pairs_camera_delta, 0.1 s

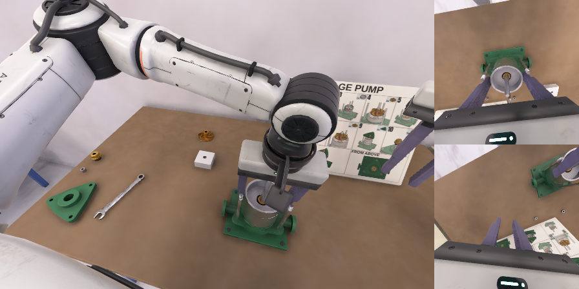R 372 57 346, 0 74 67, -70 -48 53, 34. L 108 119 395, 4 61 79, -97 -17 18, 91. Base. Head 21 43. Camera 479, 0 -74 -68

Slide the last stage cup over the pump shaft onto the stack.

R: position x=+0 y=+0 z=+0 | L: position x=+0 y=+1 z=+1 rotation rx=+0.1 ry=-0.1 rz=+0.0 grip=+9 | base forward=+0 left=+0 turn_left=+0.0
